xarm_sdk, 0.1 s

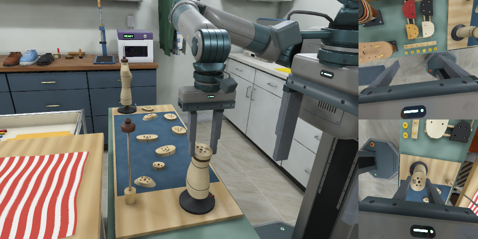R 527 64 186, 0 0 -100, 100 -2 0, 48. L 474 353 298, 0 0 -100, 0 -100 0, 128. Base. Camera 741 579 509, -25 -88 -40, -96 26 3
right.set_servo_cartesian([527.1, 63.6, 185.7, 179.9, 0.0, 88.9])
right.set_gripper_position(318)
left.set_servo_cartesian([473.8, 352.5, 297.7, -180.0, 0.1, 0.1])
left.set_gripper_position(850)
base.move(0.0, 0.0, 0.0)

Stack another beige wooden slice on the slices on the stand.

right.set_servo_cartesian([527.0, 63.9, 181.7, 179.9, 0.0, 88.9])
right.set_gripper_position(288)
left.set_servo_cartesian([473.8, 352.5, 297.7, -179.9, 0.1, 0.1])
base.move(0.0, -0.1, 0.0)
